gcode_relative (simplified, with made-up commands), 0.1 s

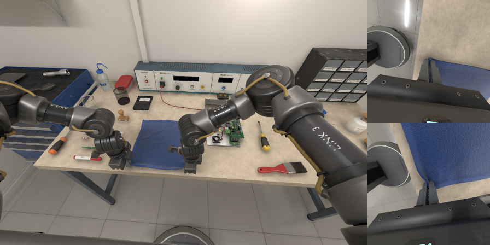R 426 -3 878, 10 0 -100, 100 0 10, 3. L 423 290 878, 10 0 -100, 100 0 10, 5. Camera 127 5 1506, 67 5 -74, 7 -100 0

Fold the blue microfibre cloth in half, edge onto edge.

T1 G91 G1 X8.4 Y-0.7 Z13.7 A0.1 B-1.1 C0.3 S0.0
T2 G91 G1 X8.7 Y-0.4 Z12.9 A0.0 B-1.0 C0.0 S5.5
